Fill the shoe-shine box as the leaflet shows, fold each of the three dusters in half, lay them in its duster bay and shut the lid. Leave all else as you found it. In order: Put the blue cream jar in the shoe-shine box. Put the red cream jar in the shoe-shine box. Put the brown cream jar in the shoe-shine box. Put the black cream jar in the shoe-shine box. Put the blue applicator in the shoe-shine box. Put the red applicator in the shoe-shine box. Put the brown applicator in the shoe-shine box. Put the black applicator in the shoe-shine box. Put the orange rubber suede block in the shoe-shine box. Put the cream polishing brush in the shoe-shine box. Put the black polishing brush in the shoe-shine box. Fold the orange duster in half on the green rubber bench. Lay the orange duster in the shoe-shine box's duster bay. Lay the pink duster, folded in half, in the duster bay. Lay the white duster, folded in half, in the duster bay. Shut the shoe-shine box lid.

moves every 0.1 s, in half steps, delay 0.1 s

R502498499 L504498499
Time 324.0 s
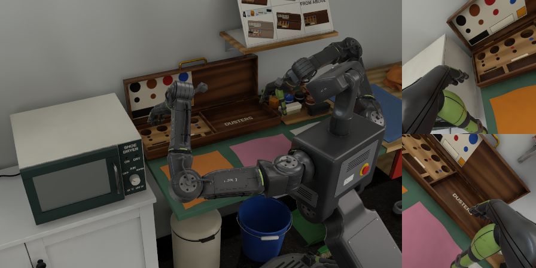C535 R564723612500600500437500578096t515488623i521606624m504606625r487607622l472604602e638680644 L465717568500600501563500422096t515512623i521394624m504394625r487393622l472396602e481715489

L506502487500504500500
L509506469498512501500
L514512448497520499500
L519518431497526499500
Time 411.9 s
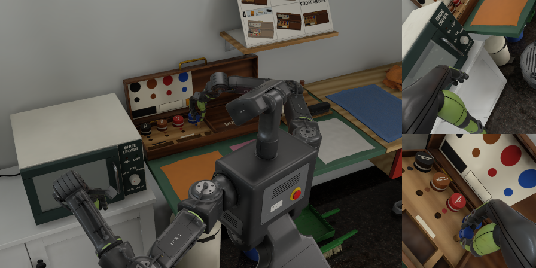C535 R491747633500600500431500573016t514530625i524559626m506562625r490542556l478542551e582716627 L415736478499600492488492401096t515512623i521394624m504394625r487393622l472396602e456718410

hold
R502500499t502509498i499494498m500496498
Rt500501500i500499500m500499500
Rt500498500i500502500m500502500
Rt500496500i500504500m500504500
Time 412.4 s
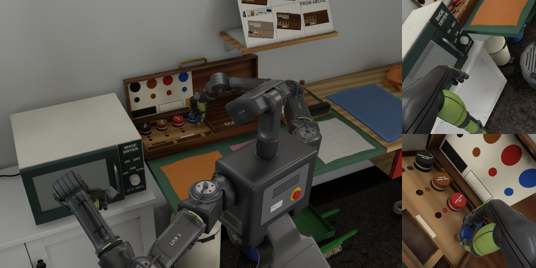C535 R491747633500600500431500573018t514529625i524559626m506562625r490542556l478542551e582716627 L415736478499600492488492401096t515512623i521394624m504394625r487393622l472396602e456718410

Rt501492499i500513499m500510500r500499502l500499501
R501500502t501489499i499516499m500513500r500499504l500498503
Rt501494500i500511499m500508500l501497504
Ri500504500m500502500r500499506l501499505
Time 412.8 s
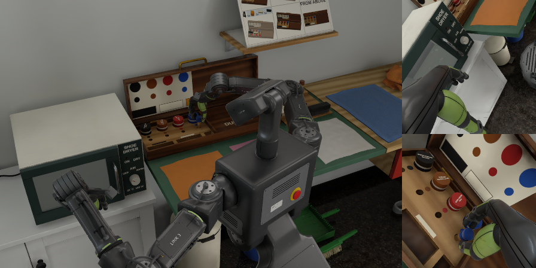C535 R491747633500600500431500573035t514521624i524571626m506572625r490541558l478541552e582716627 L415736478499600492488492401096t515512623i521394624m504394625r487393622l472396602e456718410

Rt500501500
Ri500499500r500499505l500500503
Rr500500502
Rr499500502l500500502
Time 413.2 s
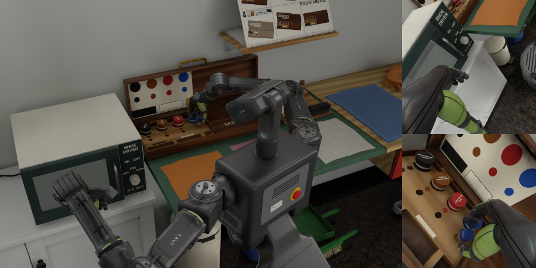C535 R491747633500600500431500573040t515519624i524575626m506574625r491540564l479540558e582716627 L415736478499600492488492401096t515512623i521394624m504394625r487393622l472396602e456718410

hold
Rr500500501
hold
hold
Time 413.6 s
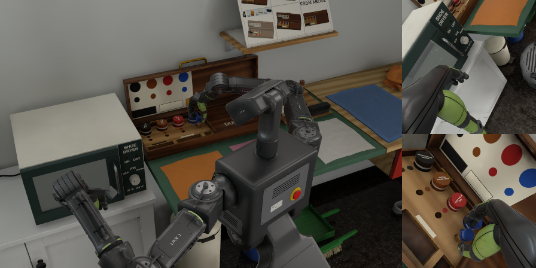C535 R491747633500600500431500573040t515520624i524574625m506574625r490540566l478539559e582716627 L415736478499600492488492401096t515512623i521394624m504394625r487393622l472396602e456718410

hold
hold
R503488501503498501500
R504478500503500503500
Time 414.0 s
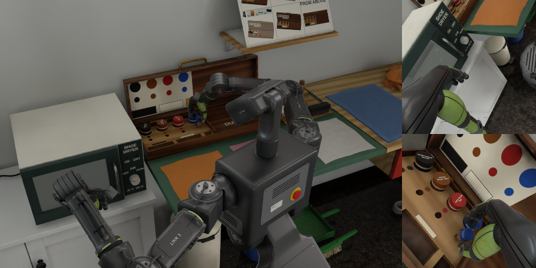C535 R491747633500600500431500573040t515520624i524574625m506574625r490540566l479539559e582716627 L415736478499600492488492401096t515512623i521394624m504394625r487393622l472396602e456718410

R516472503507504506500
R530474506510510509500
R547480512513516512500
R560486516515520511500
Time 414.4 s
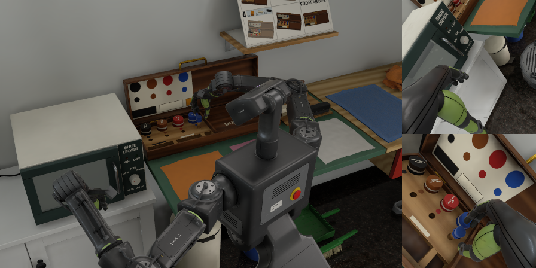C535 R496741634494599508436490577040t515520624i524574625m506574625r490540566l479539559e588715626 L415736478499600492488492401096t515512623i521394624m504394625r487393622l472396602e456718410

R567490519514520510500
R571492524512520508500
R577496533507520506500
R583500539503518503500
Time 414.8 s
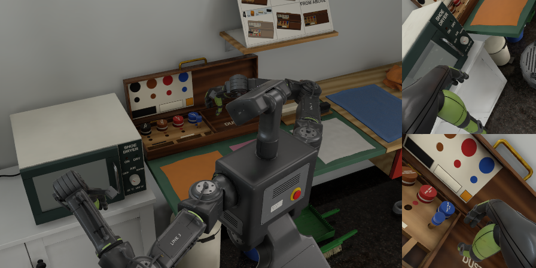C535 R509740639489598517448480583040t515520624i524574625m506574625r490540566l479539559e599716625 L415736478499600492488492401096t515512623i521394624m504394625r487393622l472396602e456718410

R587502544502516499500
R588502546502516499500
R587500544500516500500
R587500544500516500500
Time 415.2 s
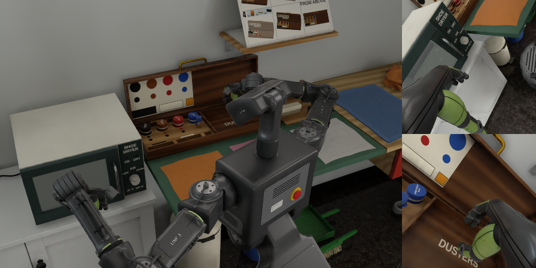C535 R527740648491598520459478588040t515520624i524574625m506574625r490540566l479539559e615717619 L416736478499600492488492401096t515512623i521394624m504394625r487393622l472396602e456718410

R587500544502516499500
R585500545502516499500
R585502545500516500500
R585502545500518500500
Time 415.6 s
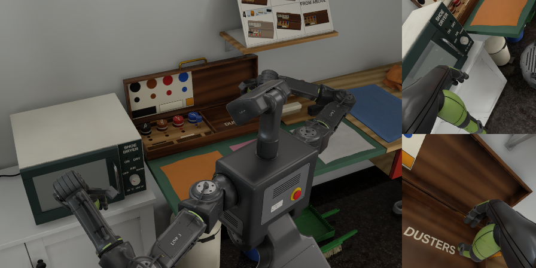C535 R546740657493597522470477593040t515520624i524574625m506574625r490540566l479539559e628719611 L416736478499600492488492401096t515512623i521394624m504394625r487393622l472396602e456718410

R587500544503518501500
R584500545503516501500
R573500556502516499500
R559500565500516500500
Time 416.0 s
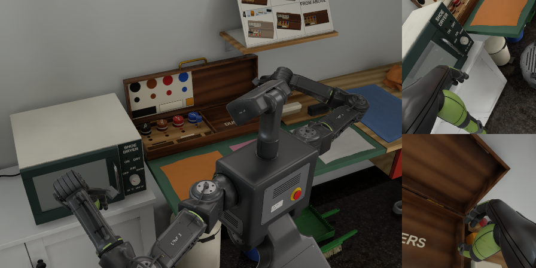C535 R564740666495597523482476595040t515520624i524574625m506574625r490540566l479539559e638719603 L416736478499600492488492401096t515512623i521394624m504394625r487393622l472396602e456718410

R541502579500516500500
R529502587499516498500
R519504585499516498500
R514506576496514500500
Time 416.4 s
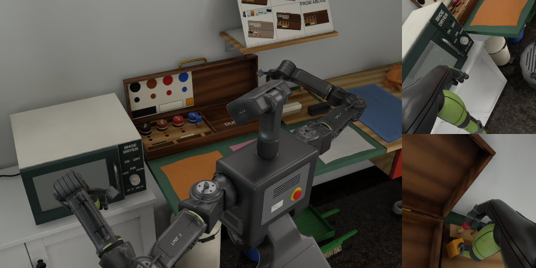C535 R573740683498597523493477597040t515520624i524574625m506574625r490540566l479539559e637720604 L416736478499600492488492401096t515512623i521394624m504394625r487393622l472396602e456718410

R507512557489508498500
R502516538482502498500e467490525 Le501500502
R497518520478500500500
R498518511478500500500
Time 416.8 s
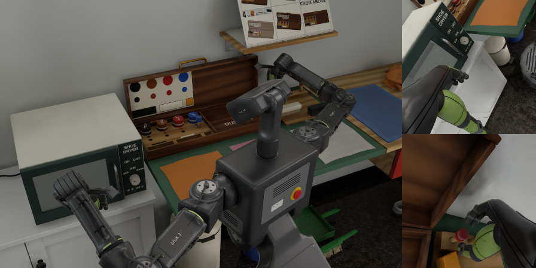C535 R575743694500599513498487599040t515520624i524574625m506574625r490540566l479539559e629719611 L416736478499600492488492401096t515512623i521394624m504394625r487393622l472396602e456718410

R498518505480500499500
R499510503487500501500
R498504501494500500500
hold
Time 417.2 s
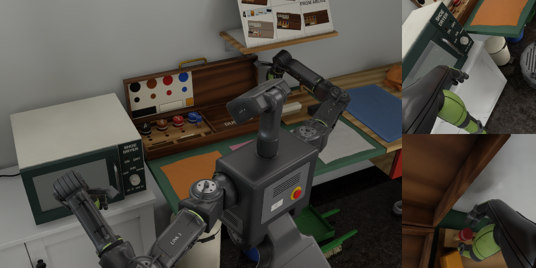C535 R575747694499600500497500600040t515520624i524574625m506574625r490540566l479539559e624718614 L416736478499600492488492401096t515512623i521394624m504394625r487393622l472396602e456718410

hold
R500498500
hold
hold
hold
R498500501
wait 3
Rt500505500i500495500m500495500
hold
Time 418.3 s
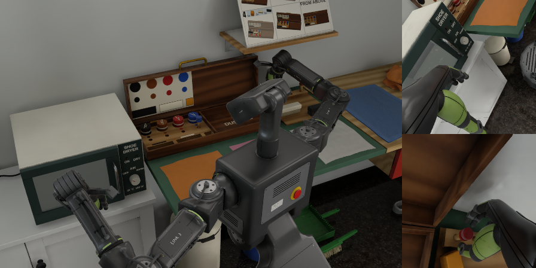C535 R574747694500600500497500600038t515520624i524573625m506573625r490540566l479539559e624718614 L416736478499600492488492401096t515512623i521394624m504394625r487393622l472396602e456718410

Ri500495500m501495500
Rt500504500i500495500m501495500
Rt500504500i500495500m500495500
Rt500504500i500495500m500495500
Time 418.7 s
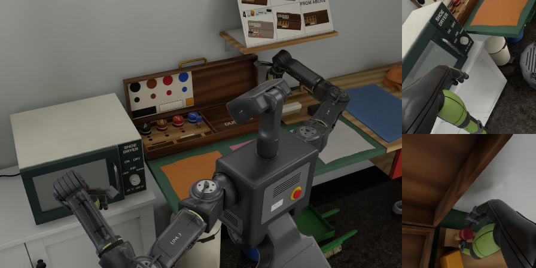C535 R574747694500600500497500600025t515526624i524566625m507566625r490540566l479539559e624718614 L416736478499600492488492401096t515512623i521394624m504394625r487393622l472396602e456718410

Rt500504500i500495500m500495500
Rt500504500i500495500m500495500
Rt500499500i500495500m500499500
Ri500494500
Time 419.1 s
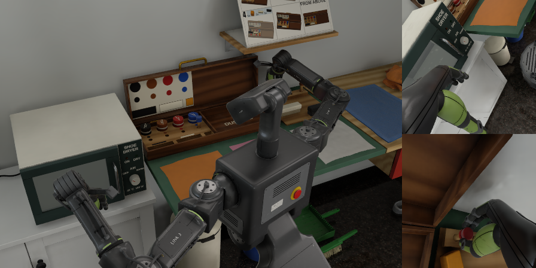C535 R574747694500600500497500600019t515528625i524561626m507562626r490540566l479539559e624718614 L416736478499600492488492401096t515512623i521394624m504394625r487393622l472396602e456718410

Rt500505499i500498500m500497499
Rt501513497i499498498m500494498r500500498l500500498
Rt501512497m500495498r500500497l501500497
Rt501511497i499497498m499495498
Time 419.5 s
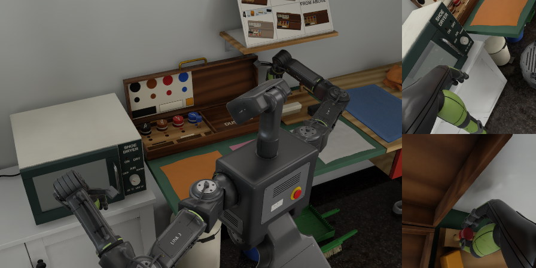C535 R574747694500600500497500600017t515529624i524560625m507561626r490540565l478540558e624718614 L416736478499600492488492401096t515512623i521394624m504394625r487393622l472396602e456718410

Ri499495499m499494498r500500497l501501498
Rt501511498r500500497l500500498
Rm500493497l500500498
Rt501511497r500500497l500500498
